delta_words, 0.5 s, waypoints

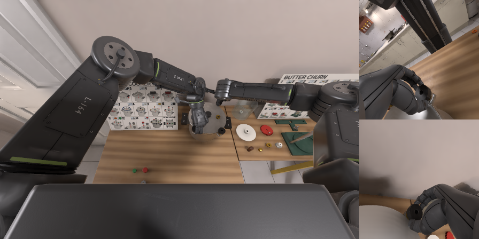R 221 515 432, 0 100 1, 58 0 81, 27, tips 13 19 104, 20 59 105, 6 59 105, -8 35 49, -18 35 44. L 75 514 270, -1 100 0, -31 0 95, 25, tips 10 -21 104, 19 -60 105, 4 -58 105, -8 -36 47, -18 -35 43. Base. Head 0 58. Camera 679, 0 85 53, 100 0 0

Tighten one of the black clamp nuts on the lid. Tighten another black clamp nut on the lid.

R away 1 ccw 17 open 4t500498500i500502500m500502500r500500500l500500499 L left 2 down 1 tipaway 1 ccw 18 open 4t500502500i500499500m500498500r500500500l500500500 B500500500
